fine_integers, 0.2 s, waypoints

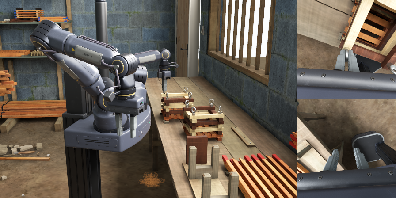R 239 -466 283, 0 0 -100, -99 16 0, 38. L 135 588 176, 0 0 -100, 59 -81 0, 6. Base. Camera 569 -1402 670, -25 93 -27, 97 26 -1
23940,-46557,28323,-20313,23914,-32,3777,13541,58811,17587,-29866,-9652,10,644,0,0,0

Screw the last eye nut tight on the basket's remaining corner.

23979,-46568,28314,-20314,23916,-3,3778,13530,58829,17290,-30707,-6609,8,0,43,-46,5
